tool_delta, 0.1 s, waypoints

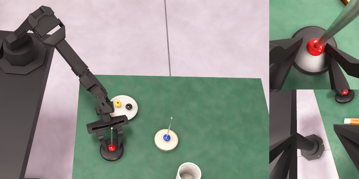R -167 1209 429, -7 63 77, 99 13 -2, 66. L -16 1367 671, 21 75 -63, -95 2 -30, 40. Camera 1395, 4 83 56, 100 -5 0

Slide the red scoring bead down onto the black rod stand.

R501500500500500500500 L501509447499499501501
